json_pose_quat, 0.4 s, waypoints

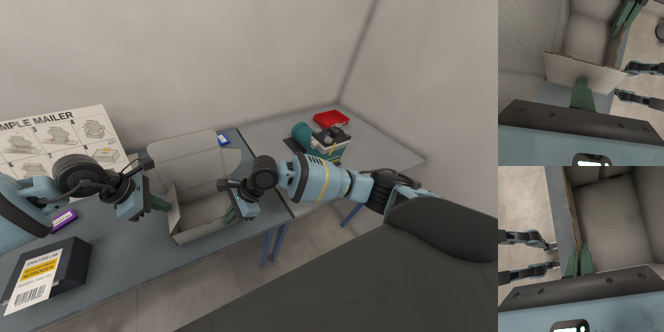R 434 -65 825, 0 55 -83, 100 1 1, 3. L 502 89 895, 1 -45 -89, -100 -3 0, 0. Base. Camera 178 -31 1333, 63 -26 -73, -39 -92 0
{"right": {"position": [0.434, -0.065, 0.825], "rotation": [0.202, -0.672, -0.682, -0.207], "gripper": 0.003}, "left": {"position": [0.502, 0.089, 0.895], "rotation": [0.163, 0.698, -0.677, 0.166], "gripper": 0.000}, "base": [0.000, 0.000, 0.000]}

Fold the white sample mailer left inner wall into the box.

{"right": {"rotation": [0.198, -0.672, -0.685, -0.202], "gripper": 0.000}, "left": {"position": [0.510, 0.045, 0.849], "rotation": [0.075, 0.715, -0.692, 0.062]}}
